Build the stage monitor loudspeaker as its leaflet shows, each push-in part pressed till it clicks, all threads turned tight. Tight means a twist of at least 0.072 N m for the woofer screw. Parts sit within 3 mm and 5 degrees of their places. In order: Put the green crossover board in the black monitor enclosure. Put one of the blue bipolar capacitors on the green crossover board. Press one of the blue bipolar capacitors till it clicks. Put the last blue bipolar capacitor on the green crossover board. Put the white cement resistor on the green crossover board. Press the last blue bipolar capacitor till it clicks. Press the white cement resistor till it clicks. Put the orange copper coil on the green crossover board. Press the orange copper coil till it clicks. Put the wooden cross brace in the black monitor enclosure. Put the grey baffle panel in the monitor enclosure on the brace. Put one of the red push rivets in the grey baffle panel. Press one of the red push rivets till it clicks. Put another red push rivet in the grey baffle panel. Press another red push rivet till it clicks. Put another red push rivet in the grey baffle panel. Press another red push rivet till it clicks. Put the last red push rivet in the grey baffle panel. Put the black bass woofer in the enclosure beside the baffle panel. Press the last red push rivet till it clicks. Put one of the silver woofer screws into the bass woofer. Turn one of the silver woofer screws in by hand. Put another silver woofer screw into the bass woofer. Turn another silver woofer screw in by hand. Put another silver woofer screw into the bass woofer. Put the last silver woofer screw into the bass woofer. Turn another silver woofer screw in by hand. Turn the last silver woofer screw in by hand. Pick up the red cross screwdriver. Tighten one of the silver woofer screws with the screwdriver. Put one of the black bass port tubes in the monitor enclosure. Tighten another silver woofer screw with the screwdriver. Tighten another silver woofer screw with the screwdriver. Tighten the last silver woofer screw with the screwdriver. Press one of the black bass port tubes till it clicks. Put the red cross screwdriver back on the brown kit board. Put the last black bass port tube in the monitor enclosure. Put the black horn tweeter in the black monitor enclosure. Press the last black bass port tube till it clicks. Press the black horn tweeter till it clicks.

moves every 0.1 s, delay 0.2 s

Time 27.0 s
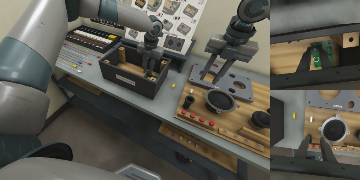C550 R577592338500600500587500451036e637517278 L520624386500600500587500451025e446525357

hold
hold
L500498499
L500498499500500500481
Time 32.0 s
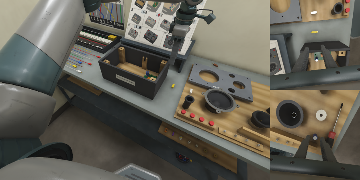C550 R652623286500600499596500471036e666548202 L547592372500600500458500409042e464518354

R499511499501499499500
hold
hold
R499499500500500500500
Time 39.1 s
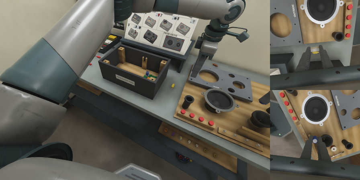C550 R613589312500600500585500552016e658524242 L569599359500600501458500409029e485521349

R445498533500488500500 L441494533500502500500e449499512
R444498534500488500500 L440495533e450499509
R444498534501488500500 L440495533e451500507
R444498535501489501500 L440495533500501501500e453503505
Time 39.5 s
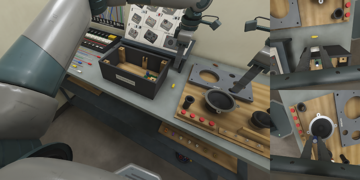C550 R594588324500600500577500564016e650520261 L550596370500600500456500410029e466520354

R445498535501489501500 L441495533e454504503
R445499534500489500500 L441495533500501501500e456504501
R445498534501489500500 L441495534500501500500e457506500
R445498534501489500500 L441495534e459507499
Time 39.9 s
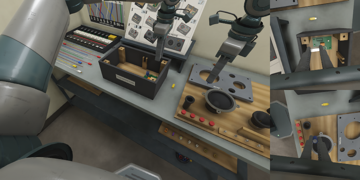C550 R575588337500600499567500574016e637517279 L529594382500600500455500411029e448520355

R445498534501489501500 L441494533501501500500e461507498
R445498534501488500500 L441494533501502501500e465507497
R445498534501488500500 L441495533e468506496
R446498534501488500500 L442495533e471508496
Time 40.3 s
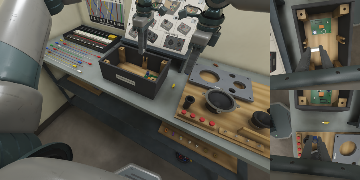C550 R555587349500600499557500582016e620517294 L508593394501600499454500411029e432521355

R446499534501489501500 L442495533500501500500e474507496
R447499533501489501500 L442495532e477507496
R447499533501489500500 L445495531
R449503532501489500500 L454495526501501501500
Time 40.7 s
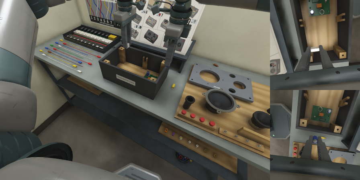C550 R536587361500600499544501590016e601518306 L488591406500600500452500412029e420523353

R453509529501489500500 L466496519
R469517519501490500500 L481497510
R486520509501493500500
R498515502501496501500
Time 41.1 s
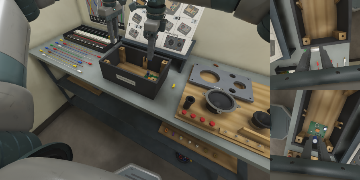C550 R518588373500600499531501595016e579522314 L470590416500600500451500413029e414525351

R502508499501498501500
hold
R500499498
hold
